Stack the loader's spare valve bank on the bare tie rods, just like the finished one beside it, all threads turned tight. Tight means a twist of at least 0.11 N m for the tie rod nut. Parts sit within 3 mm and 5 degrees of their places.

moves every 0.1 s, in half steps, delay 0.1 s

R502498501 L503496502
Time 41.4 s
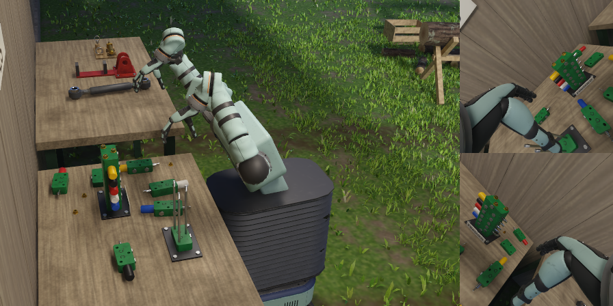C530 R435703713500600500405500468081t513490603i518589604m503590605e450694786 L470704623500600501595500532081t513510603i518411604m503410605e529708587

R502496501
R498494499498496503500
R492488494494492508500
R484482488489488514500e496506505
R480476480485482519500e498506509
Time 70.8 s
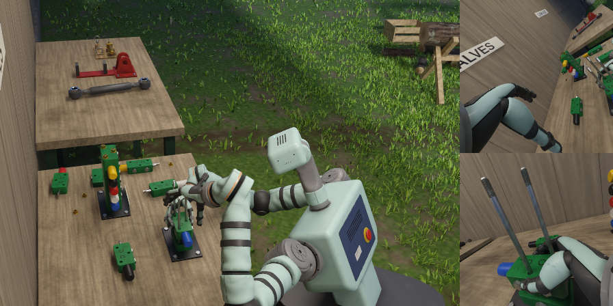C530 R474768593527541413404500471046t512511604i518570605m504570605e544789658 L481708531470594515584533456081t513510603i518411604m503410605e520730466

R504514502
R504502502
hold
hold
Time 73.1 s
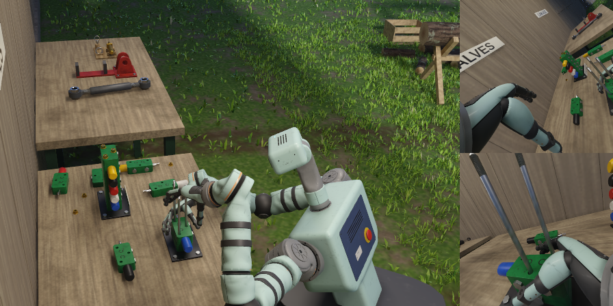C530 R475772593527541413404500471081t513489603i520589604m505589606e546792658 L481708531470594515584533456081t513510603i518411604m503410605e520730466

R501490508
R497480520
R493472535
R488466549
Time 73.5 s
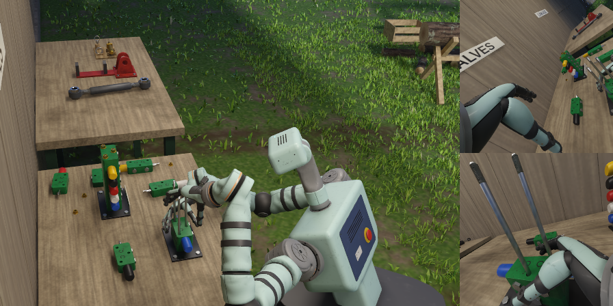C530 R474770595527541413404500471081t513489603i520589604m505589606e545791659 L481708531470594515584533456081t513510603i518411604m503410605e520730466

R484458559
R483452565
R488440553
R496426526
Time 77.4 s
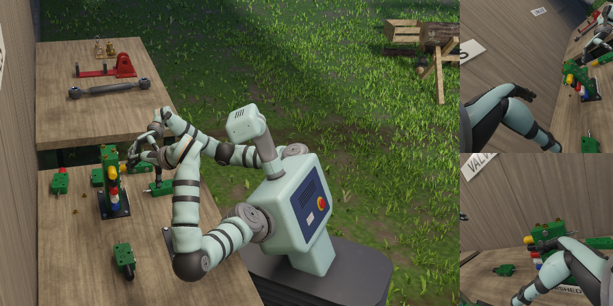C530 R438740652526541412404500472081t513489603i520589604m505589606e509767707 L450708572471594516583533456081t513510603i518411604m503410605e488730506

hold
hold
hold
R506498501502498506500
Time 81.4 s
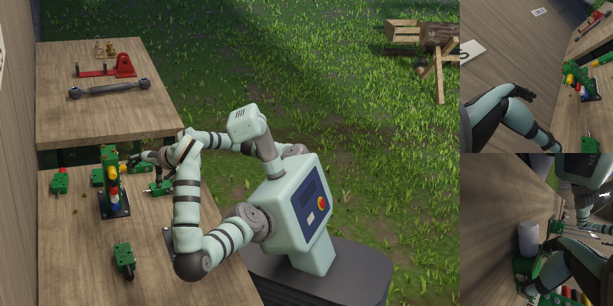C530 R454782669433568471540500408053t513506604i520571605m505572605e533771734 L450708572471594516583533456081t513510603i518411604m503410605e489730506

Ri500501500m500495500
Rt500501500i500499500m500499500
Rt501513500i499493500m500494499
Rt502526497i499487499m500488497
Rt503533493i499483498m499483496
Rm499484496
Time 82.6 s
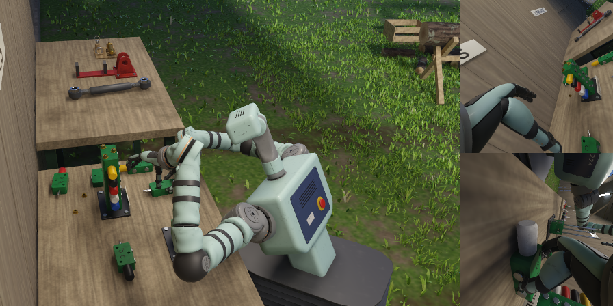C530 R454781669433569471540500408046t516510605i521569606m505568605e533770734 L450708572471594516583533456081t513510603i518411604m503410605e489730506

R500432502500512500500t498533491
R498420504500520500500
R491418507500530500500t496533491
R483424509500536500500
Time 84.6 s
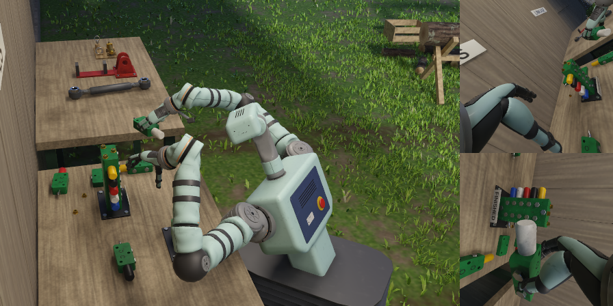C530 R435726686453569555425501434046t514510605i521568606m507568606e525720723 L450708572471594516583533456081t513510603i518411604m503410605e489730506

R499472514500536502500
R499474514502538500500
R501476514502538500500
R503476512500536502500
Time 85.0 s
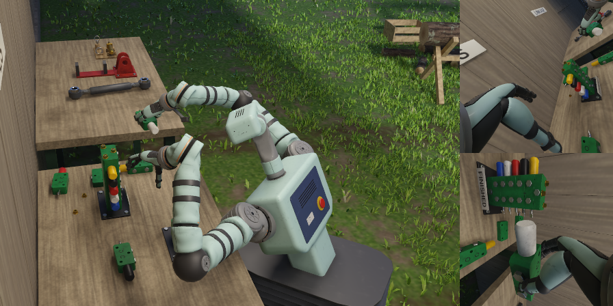C530 R435723690471569566409501458046t513510605i521568606m507568606e523714716 L450708572471594516583533456081t513510603i518411604m503410605e489729506

R505478512500534502500
R505480510502530502500
R505484508502526500500
R507486507500522500500
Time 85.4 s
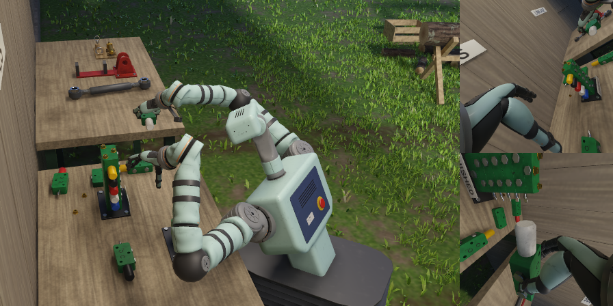C530 R435720693487568572402501482046t512510605i521568606m507568606e521710709 L450708572471594516583533456081t513510603i518411604m503410605e489729506

R506486505500518502500
R506488503500514502500
R506488503500510502500t500533491
hold
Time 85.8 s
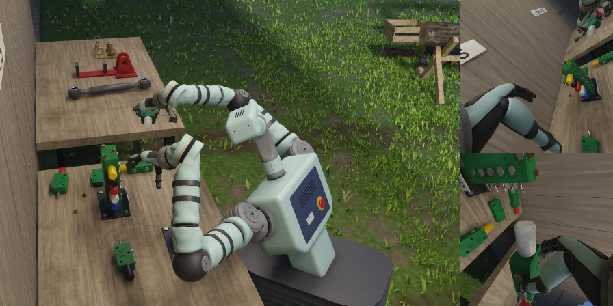C530 R435719695496569573400500495046t512510605i521568606m507568606e519708705 L450708572471594516583533456081t513510603i518411604m503410605e489729506

R506490498502502500500
hold
hold
hold
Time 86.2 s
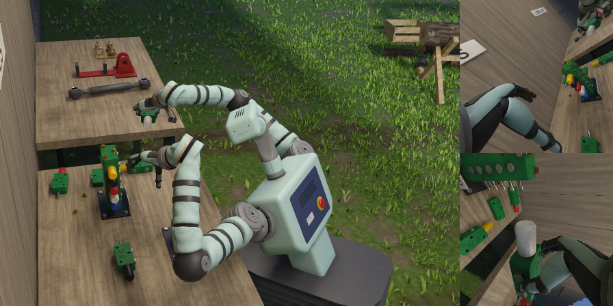C530 R436719695497568573400500496046t512510605i521568606m507568606e519708704 L450708572471594516583533456081t513510603i518411604m503410605e489729506

hold
hold
Rt501533491
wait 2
B498501501
B491504504
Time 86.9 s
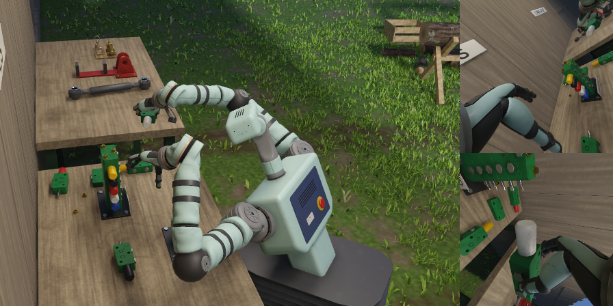C530 R436719695497568573400500496046t514510605i521568606m507568606e519708704 L450708572471594516583533456081t513510603i518411604m503410605e489729506

B482509509
B472514513
B463518517
R510488491 B455522521
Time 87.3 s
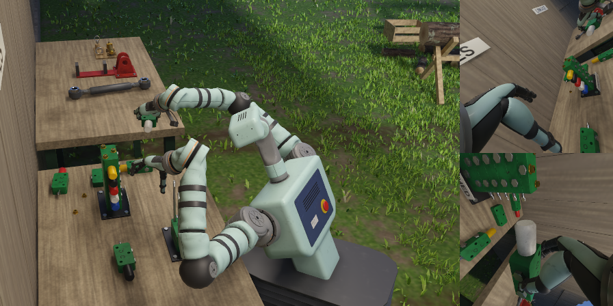C530 R438719686496568573400500494046t514510605i521568606m507568606e521707696 L455708563470594515584533458081t513510603i518411604m503410605e496730497

B450525525
B445526527
B442527528
B440529528
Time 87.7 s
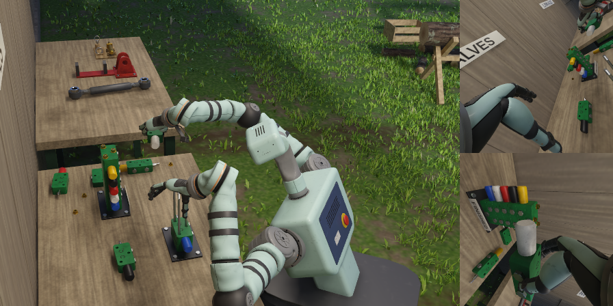C530 R447719655490568573401500486046t514510605i521568606m507568606e529707672 L473708533469594513587533464081t513510603i518411604m503410605e519730472

B441529528
B443527527
B446525526
B451523524
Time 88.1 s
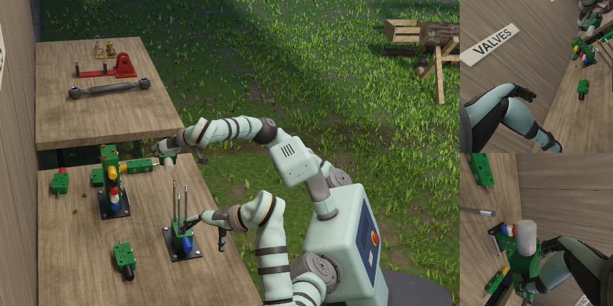C530 R461718619484568572402500478046t514510605i521568606m507568606e541708644 L498708501468594510590534472081t513510603i518411604m503410605e548729444

B458521520
B466517516
B475512512
B484508508
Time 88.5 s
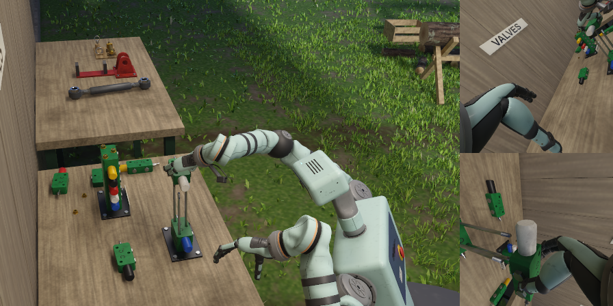C530 R473718595480568571404500472046t514510605i521568606m507568606e551708625 L517708479467594508591534477081t513510603i518411604m503410605e570729425

hold
hold
hold
hold
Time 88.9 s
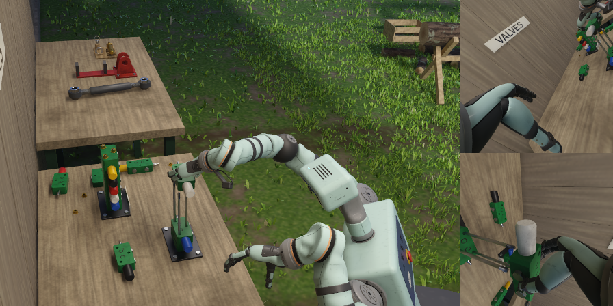C530 R476719590479568570404500471046t514510605i521568606m507568606e554708620 L521708475468594508592533478081t513510603i518411604m503410605e575729421

hold
hold
hold
hold
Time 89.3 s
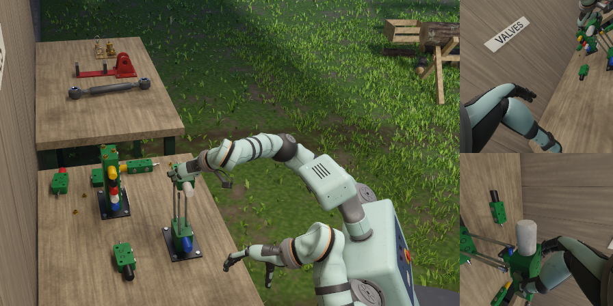C530 R476718590478568570404500471046t514510605i521568606m507568606e554708620 L521708475467594508592534478081t513510603i518411604m503410605e576730421

hold
R504494501
R504496501
R504500503
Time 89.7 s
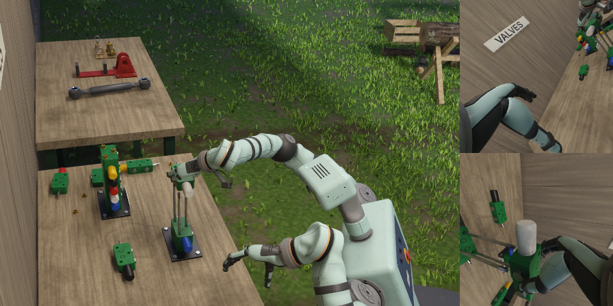C530 R475719590479568570404500471046t514510605i521568606m507568606e554708620 L521708475468594508592533478081t513510603i518411604m503410605e576729421

R503502505498498500500
R503502505
R504502503
R504502501
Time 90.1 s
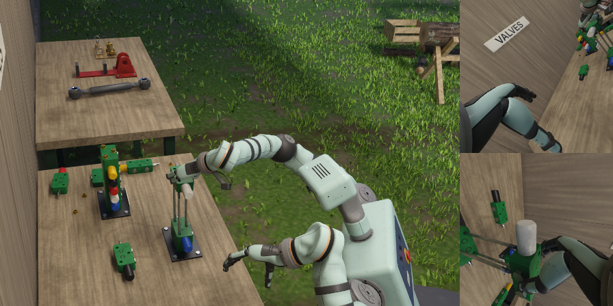C530 R475721591478569569405500470046t514510605i521568606m507568606e553709622 L521708475468594508592533478081t513510603i518411604m503410605e576729421

R504502501
R504500503
R504500503
R506502501
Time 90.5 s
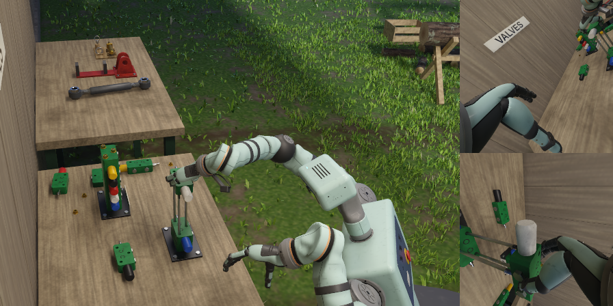C530 R474724591478569569405500470046t514510605i521568606m507568606e553710623 L521708475468594508592533478081t513510603i518411604m503410605e576730421

R506502499
R506502499
R506502499
R506500499
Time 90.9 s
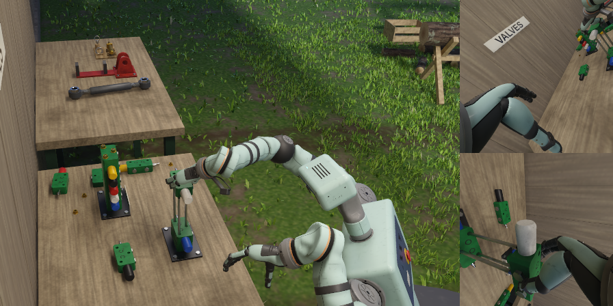C530 R474726592478569569405500470046t514510605i521568606m507568606e553711624 L521708475468594508592533478081t513510603i518411604m503410605e576729421

hold
hold
hold
hold
R504490499
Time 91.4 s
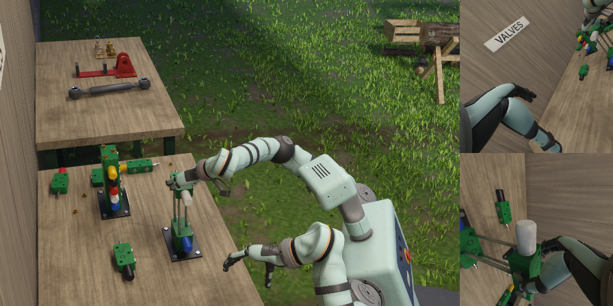C530 R474727592478569569405500470046t514510605i521568606m507568606e553711624 L521708475468594508592533478081t513510603i518411604m503410605e576729421

R504488499
hold
hold
hold
R506508499
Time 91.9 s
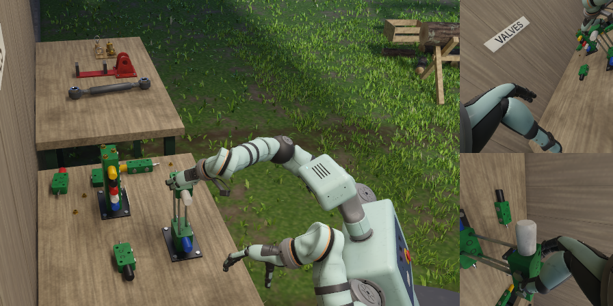C530 R474727591478569569405500470046t514510605i521568606m507568606e552711624 L521708475468594508592533478081t513510603i518411604m503410605e576729421

R506528499
R504546501
R504558501
R506570501
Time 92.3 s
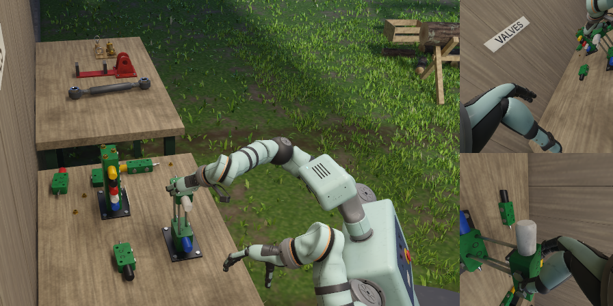C530 R474734591478568569405500470046t514510605i521568606m507568606e552714626 L521708475468594508592533478081t513510603i518411604m503410605e576729421

R506574499
R506570499
R504562499
R504550499
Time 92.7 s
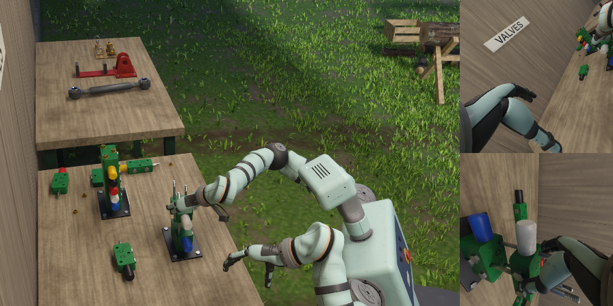C530 R474752592478568570405500470046t514510605i521568606m507568606e549722629 L521708475468594508592533478081t513510603i518411604m503410605e576730421

R506538499
R506526501e496512499
R504514499
R504502499
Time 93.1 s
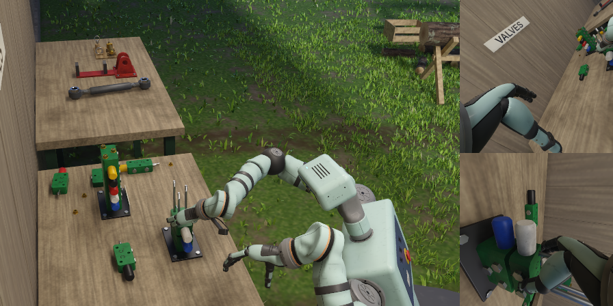C530 R474763592478568570405500470046t514510605i521568606m507568606e548726630 L521708475468594508592533478081t513510603i518411604m503410605e576729421

hold
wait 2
R504496501t499517498i498491499m499492499
Rt501500500i501500500m500499500
Rt500499500i500501500m500501500
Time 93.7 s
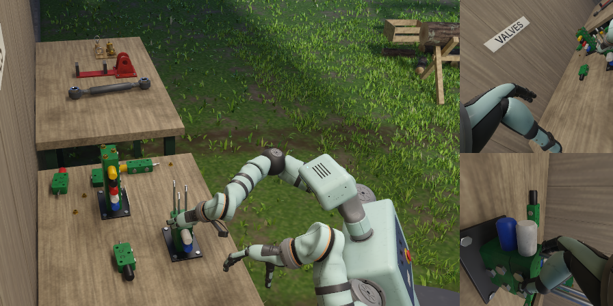C530 R474764591478568569405500470047t513509605i521568606m506568606e548727630 L521708475467594508592533478081t513510603i518411604m503410605e576729421

R504496503t500499500i500501500m500501500
Rt500499500i500502500m500502500
Rt500498500i500502500m500502500
Rt500492499i499508499m500508499
Rt500489499i499512499m499512499
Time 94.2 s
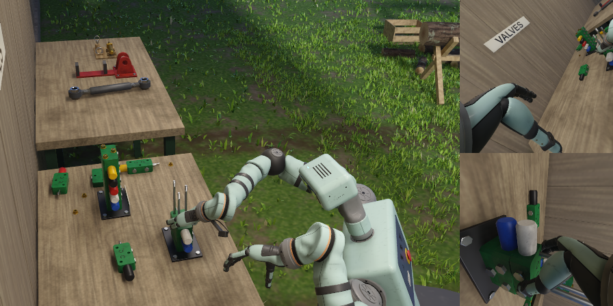C530 R474764591478569569405500470053t513506605i522572606m507572606e548727630 L521708475467594508592533478081t513510603i518411604m503410605e576729421

Rt500486499i499515499m499516499
Rt500488499i499511499m499512500
hold
Ri500502500
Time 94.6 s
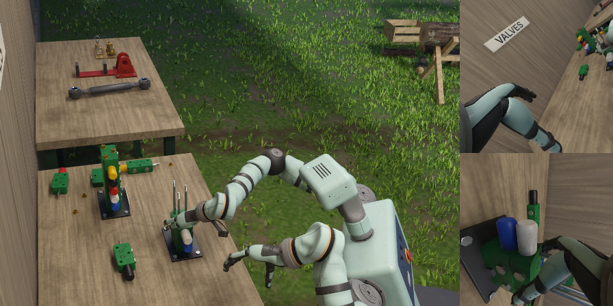C530 R474764591478569569405500470081t513491604i520588604m506588605e548727630 L521708475468594508592533478081t513510603i518411604m503410605e576729421

Ri500501500m500501500
hold
hold
R504494501
hold
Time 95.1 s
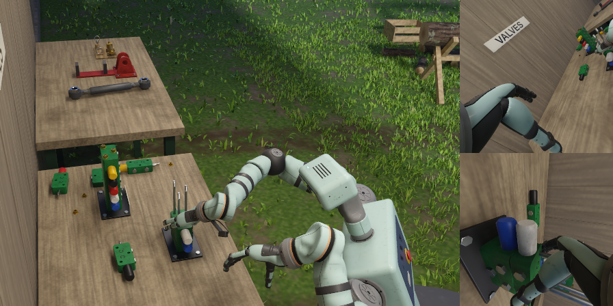C530 R474764591478569569405500470081t513489603i520589604m506589605e548727630 L521708475467594508592533478081t513510603i518411604m503410605e576729421

hold
R505488493
R510476477
R515462460
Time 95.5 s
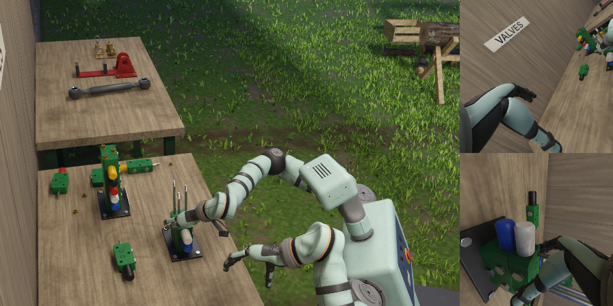C530 R475763590478569569405500470081t513489603i520589604m506589605e548726629 L521708475468594508592533478081t513510603i518411604m503410605e576729421

R522450445
R521432449
R514414466
R507400483
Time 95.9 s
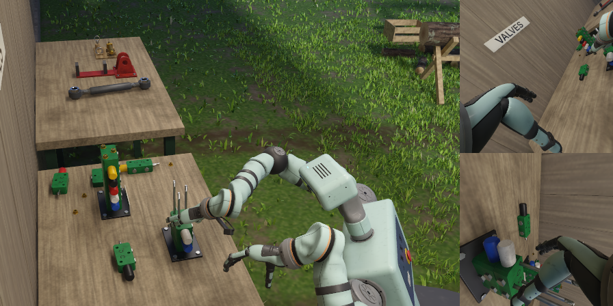C530 R478751579478569570405500470081t513489603i520589604m506589605e548720621 L521708475467594508592533478081t513510603i518411604m503410605e576729421

R505396497
R504402501
R504412503
R504426503
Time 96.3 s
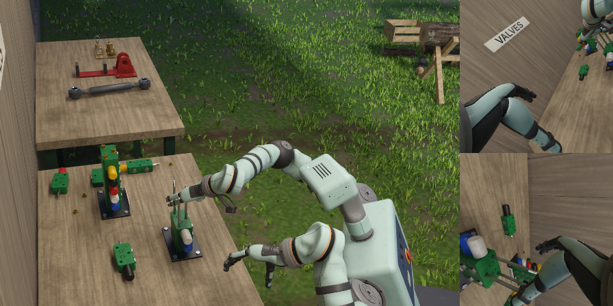C530 R479729578478569569405501470081t513489603i520589604m506589605e551712616 L521708475467594508592533478081t513510603i518411604m503410605e576729421

R504440503
R502460502
R502480500
hold
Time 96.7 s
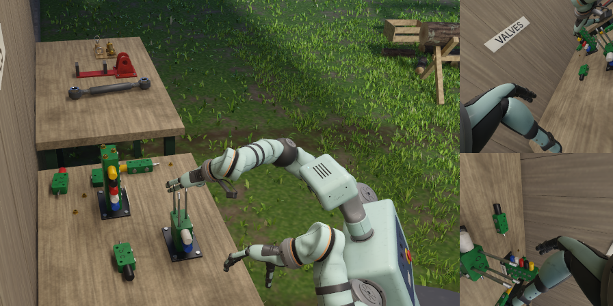C530 R479719578478569569405501470081t513489603i520589604m506589605e553707612 L521708475467594508592533478081t513510603i518411604m503410605e576729421

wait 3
R504498503
hold
R502498502
hold
hold
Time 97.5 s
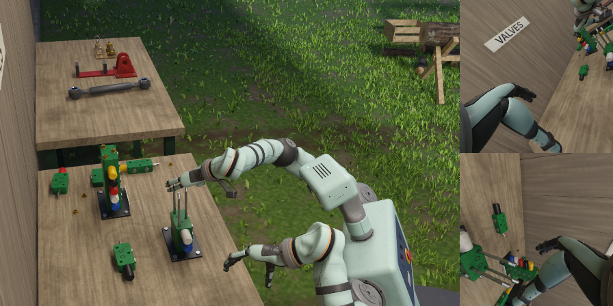C530 R478719578478569569405500470081t513489603i520589604m506589605e553707612 L521708475467594508592533478081t513510603i518411604m503410605e576729421

hold
B500499501
B500496503
B500491506
B500487509
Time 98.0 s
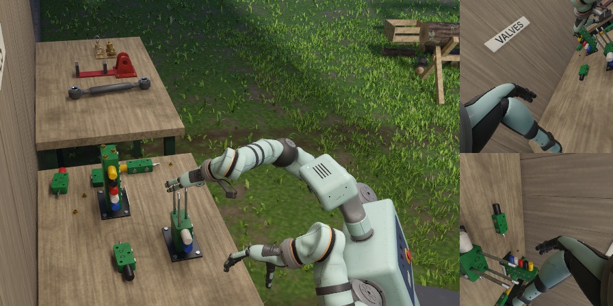C530 R478719578478568569405500469081t513489603i520589604m506589605e552707612 L522708475467594508592533479081t513510603i518411604m503410605e576729422

B500482513
B499477516
B499473519
B500469522
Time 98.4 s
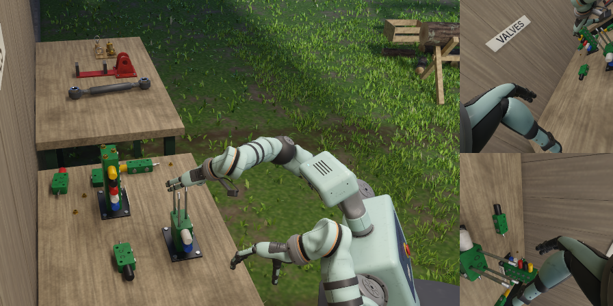C530 R479719579475569569406500466081t513489603i520589604m506589605e552707617 L526708478467594506593533482081t513510603i518411604m503410605e582729427

B500465525
B500461528
B500457531
B500453533
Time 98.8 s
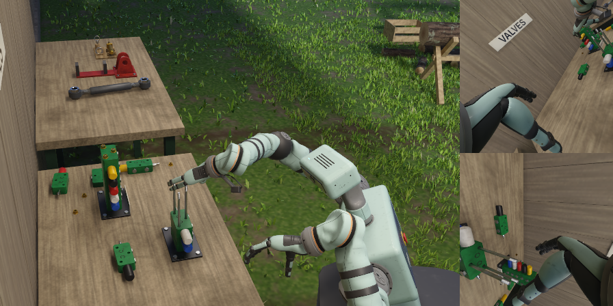C530 R480719581470569566409500459081t513489603i520589604m506589605e549707624 L534708484467594504594533489081t513510603i518411604m503410605e594729437

B501450535
B501447538
B501443541
R503498503 B500440542
